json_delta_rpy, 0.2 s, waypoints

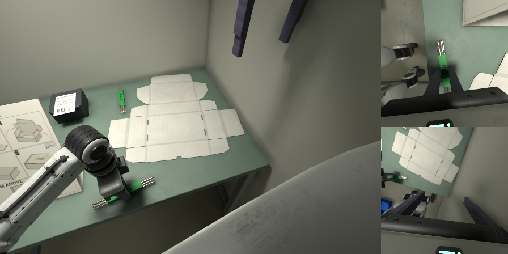R 429 -370 382, 0 0 -100, 0 -100 0, 128. L 415 51 20, 0 0 -100, 100 -1 0, 24. Base. Head -27 51. Camera 138 -35 581, 56 -29 -77, -46 -89 0

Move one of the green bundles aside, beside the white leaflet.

{"right": {"position": {"x": -0.3, "y": 0.1, "z": 0.2}}, "left": {"position": {"x": 3.4, "y": 19.6, "z": 13.0}, "rotation": {"roll": 0.0, "pitch": 0.0, "yaw": -1.0}, "grip": 0.00}}
